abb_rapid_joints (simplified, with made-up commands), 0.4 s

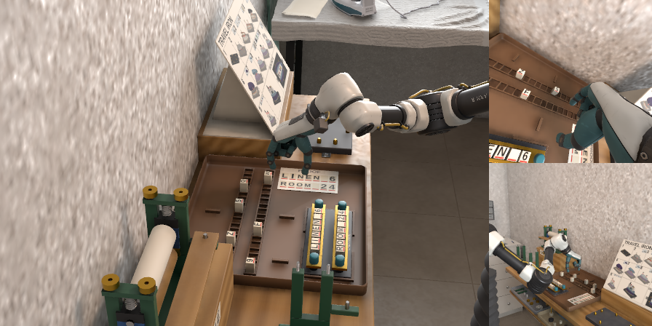R joints 7 52 117 25 -93 57, 439 -471 999, 0 0 -100, 75 -67 0, 39, tips 15 9 124, 15 84 126, 6 43 74, -10 40 66, -21 39 60. Torso joints 374. Base. Camera 1065 734 1874, -33 -77 -54, -92 40 -1
MoveAbsJ [7.2,52.2,116.9,24.7,-93.0,57.0], v10, fine, tool0;
g_MoveTo 39.4;
Set_thumb [15.2,9.4,124.5];
Set_index [15.1,84.2,125.7];
Set_middle [6.1,43.3,74.3];
Set_ring [-9.9,40.2,65.7];
Set_little [-21.2,38.9,59.6];
Set_torso [374.4];
Set_base [0.0,0.0,0.0];

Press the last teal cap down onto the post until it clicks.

Stop;
